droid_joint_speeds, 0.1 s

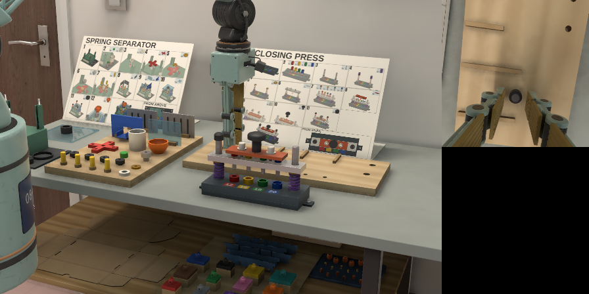R joints -26 42 118 0 20 57, 639 295 66, 0 0 -100, -52 -85 0, 36. Torso joints 152. Base. Camera 387 -1381 579, 12 94 -30, 99 -13 0

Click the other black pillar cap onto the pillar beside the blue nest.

[0.00, 0.09, -0.01, 0.00, -0.08, 0.00, 0.80, 0.000, 0.000, 0.000, 0.00]
